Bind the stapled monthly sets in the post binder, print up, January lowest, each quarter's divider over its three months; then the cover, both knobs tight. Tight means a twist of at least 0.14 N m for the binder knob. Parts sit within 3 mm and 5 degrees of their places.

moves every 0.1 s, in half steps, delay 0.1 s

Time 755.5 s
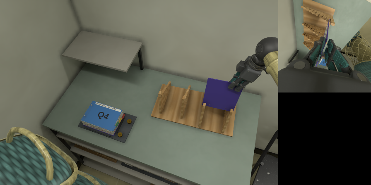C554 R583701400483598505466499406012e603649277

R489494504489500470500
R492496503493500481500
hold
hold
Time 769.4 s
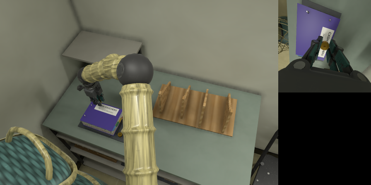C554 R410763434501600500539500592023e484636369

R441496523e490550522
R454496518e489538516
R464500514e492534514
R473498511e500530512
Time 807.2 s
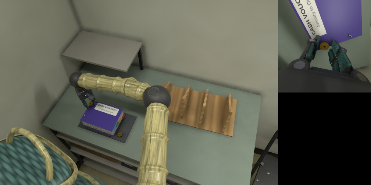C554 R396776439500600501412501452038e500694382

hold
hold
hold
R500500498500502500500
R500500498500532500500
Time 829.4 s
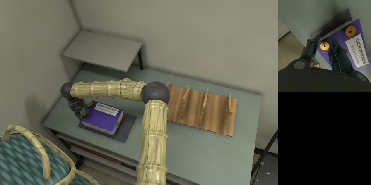C554 R389776420500600500587500549038e499688382

R500502498502400498500e502510500
R500496502502400498500e504504499
R500502500500402500500e504506499
R500500500500402500500e504504499
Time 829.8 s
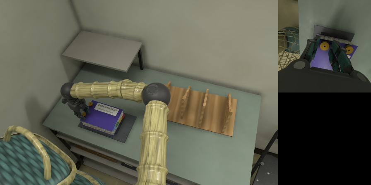C554 R389776420499600500520500598038e500690382

R500498500500402500500e504504499
R500498500502402500500e502506502
R500500498502402498500e504506499
R500500500502400498500e502508500
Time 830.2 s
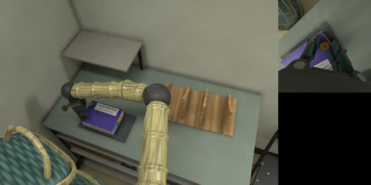C554 R389776420500600501456499590038e500690382

R500502498500400500500
R500498500500402500500e504500499
R500500500502402500500e502510502
R498500500502408500500
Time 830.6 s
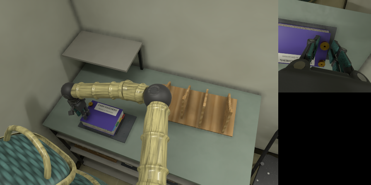C554 R389776420499600500404499527038e501692382

R500500500500442500500e502502500
hold
hold
hold
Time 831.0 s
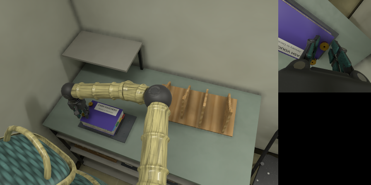C554 R389776420499600500401499510038e501692382

R500500500500500500481
hold
hold
hold
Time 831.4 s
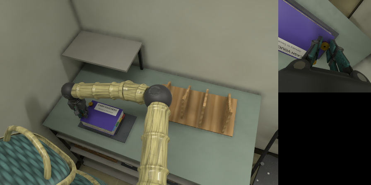C554 R389776420499600500401499510023e501692382

R500500500500508500500
R500500500500544500495e498496500
R500500500500582500500e498496500
R500500500500598500500e498498500
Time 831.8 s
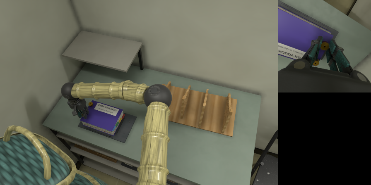C554 R389776420499600500413499550023e501692382

R500500500498600500500
R500500500498600500500e496496501
R500500500500602500500
R500500500500602500500e496498501
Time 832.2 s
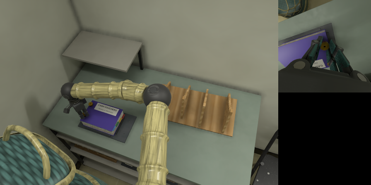C554 R389776420500600500463499593023e500690382

R500500500498602500500
R500500500498602502500e500498500
R500500500500602500500e498498500
R500500500500602500500
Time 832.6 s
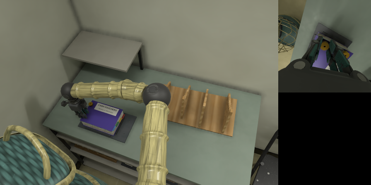C554 R389776420500600500548500588023e500690382

R500500500498596500500e498492498
R500500500500572500500
R500500500500546500500
R500500500500536500500e502500500
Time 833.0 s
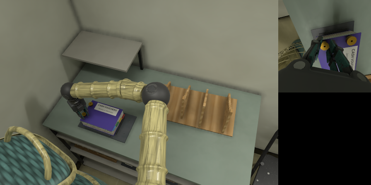C554 R389776420500600500584500554023e499688382

R500500500500534500500
R500500500500534502500
R500500498500538502500e504498499
R500500498498562500500
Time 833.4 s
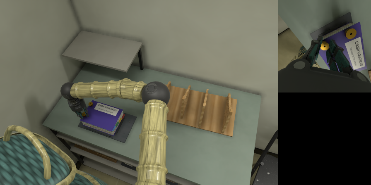C554 R389776420500600500595500532023e499687382

R500500498498586500500e496496501
R500500498500598500500e498498500
R500500498498602502500
R500500498498602502500e498492500
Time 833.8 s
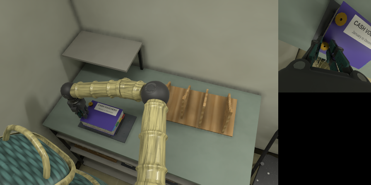C554 R389776420500600499593500463023e498686382

R500500498500600500500e498494500
R500500498500600500500
R500500500498594502500e500486498
R500500500500558500500
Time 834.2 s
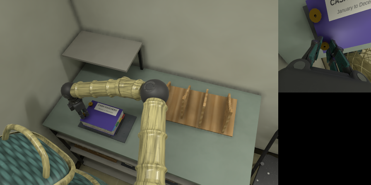C554 R389776420499600499543500410023e498683382

R500500500500520500500
R500500498500504500500
hold
hold
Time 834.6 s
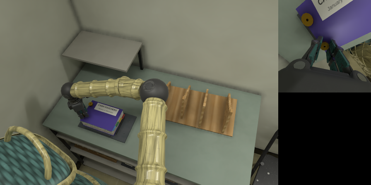C554 R389776420499600500534500406023e498682382

R500500500500500500515
hold
hold
hold
R500498500500492500500
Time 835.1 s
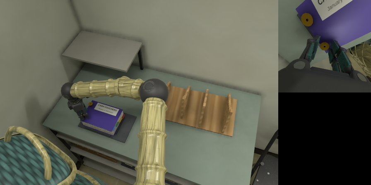C554 R389776420499600500534500406038e497682382

R500498500500458500500e502514502
R500500500500420500500
R500502500500404500500e504516501
R500500498502402500500e502518502
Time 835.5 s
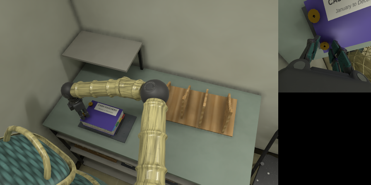C554 R389776420499600499569500427038e498685382

R500500500502402500500e504508499
R500500500502402498500e500508500
R500498500500400498500e504508499
R500500500500400500500e504506499
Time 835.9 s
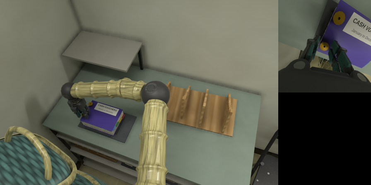C554 R389776420500600499600500504038e499687382

R500502500500402500500e502510502
R500500498502402500500e502510500
R498500500502402500500e504506499
R500502498502402498500e502508500
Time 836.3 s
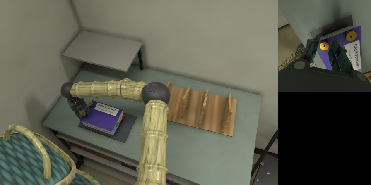C554 R389777420500600500577500564038e499689382

R500496502502402498500e502502500
R500502498500400500500e504506499
R500498500500400500500e506504499
R500498500502402500500e502508502
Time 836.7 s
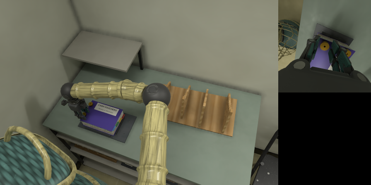C554 R389776420499600500512500599038e500690382

R500498500502402500500e502506500
R500502498500402498500e500508500
R500502498500402498500
R500496502502400500500e504498499
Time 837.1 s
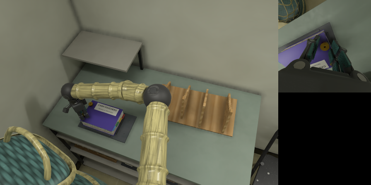C554 R389776420500600500441500581038e500691382

R500502498502400500500e504512501
R500500498500408500500
R500500502500444500500e500498500
hold
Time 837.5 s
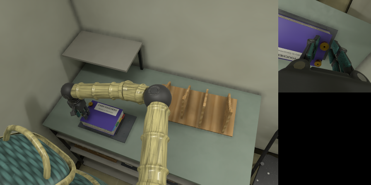C554 R389776420499600500402499522038e501692382

R500498500500498500500
hold
R500500498500500500481
hold
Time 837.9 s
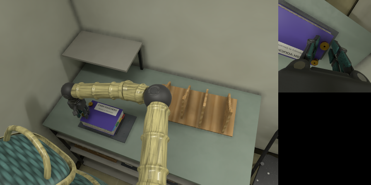C554 R389776420499600500402499521035e501692382

R500500500
hold
R500500500500508500500
R500500500500544500495e502504500
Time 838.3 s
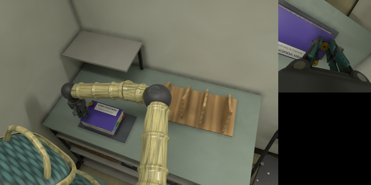C554 R389776420499600500403499523023e501692382

R500500500500582500500
R500500500500598500500e496498501
R500500500498600500500
R500500500498602502500e500494500
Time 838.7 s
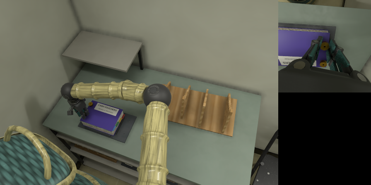C554 R389776420500600500432500573023e500691382

R500500500500602502500e500496500
R500500500500602500500e498498500
R500500500500602500500e496498501
R500500500500602500500
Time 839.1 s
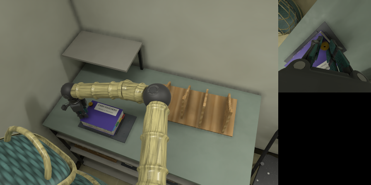C554 R389776420500600500503500600023e500690382

R500500500498602500500e494496501
R500500502498602500500
R500500500500602502500e500496500
R500500500500602502500
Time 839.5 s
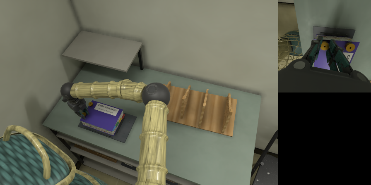C554 R389776420500600500572500569023e499688382

R500500500498602502500e498494500
R500500500498602500500e496498501
R500500500498602500500e496498501
R500500500500602502500e498494500
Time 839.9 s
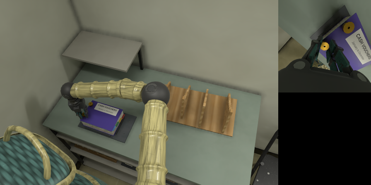C554 R389776420500600499599500489023e499687382

R500500500500602502500
R500500500500602502500e496490501
R500500500500602500500
R500500500498594502500e498492500
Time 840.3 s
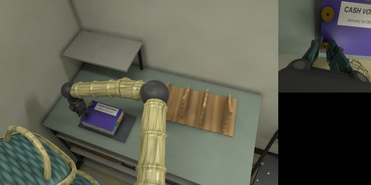C554 R389776420500600499563500422023e498684382

R500500500500558502500
R500500500500520500500
hold
hold
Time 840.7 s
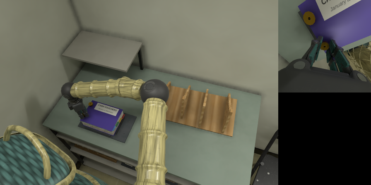C554 R389776420499600499540500409023e498683382

R500500500500500500515
hold
hold
hold
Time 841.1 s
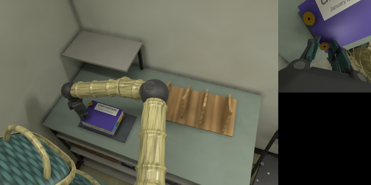C554 R389776420499600499540500408038e498683382

R500498500500476500500e504504499
R500500500500436500500e506508499
R500500500500410500500e506510499
R500500500502402500500e502514502
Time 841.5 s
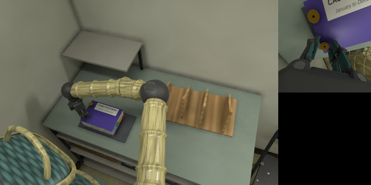C554 R389776420499600499567500426038e498685382

R500500498502400500500e500514502
R500500498502400498500e500506500
R500502498502402498500e500510500
R498498500500402500500e504506499
